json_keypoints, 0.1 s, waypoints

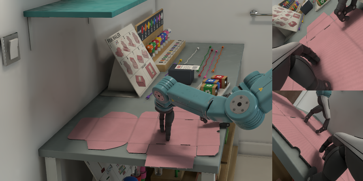R 381 -49 9, 29 6 -96, 93 21 30, 29, tips 16 16 107, 16 77 108, 6 43 74. L 536 58 17, 1 0 -100, -25 97 0, 60, tips 15 -9 124, 20 -83 125, 4 -84 125. Base. Camera 331 1531 653, 20 -93 -30, -98 -20 -3
{"right": {"points": [345.9, -55.8, 123.3, 357.9, -54.0, 1.4, 403.4, -43.6, 15.9], "thumb": [16.1, 16.4, 107.0], "index": [16.1, 77.2, 107.7], "middle": [6.2, 43.5, 73.9]}, "left": {"points": [535.2, 57.7, 137.2, 526.3, 96.4, 17.1, 546.5, 19.2, 17.2], "thumb": [14.6, -9.0, 124.5], "index": [20.5, -83.4, 125.2], "middle": [3.8, -84.1, 124.9]}, "base": [0.0, 0.0, 0.000]}

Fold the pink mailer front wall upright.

{"right": {"points": [347.8, -54.9, 124.5, 361.8, -52.6, 3.1, 405.7, -42.5, 17.5], "thumb": [15.8, 18.1, 106.2], "index": [15.9, 77.6, 106.9], "middle": [6.3, 43.4, 74.7]}, "left": {"points": [533.8, 60.9, 126.8, 523.1, 102.5, 7.0, 544.8, 20.1, 6.7], "thumb": [15.7, -3.7, 124.6], "index": [21.1, -84.9, 125.2], "middle": [4.1, -85.5, 125.0]}, "base": [-0.2, -0.2, 0.000]}
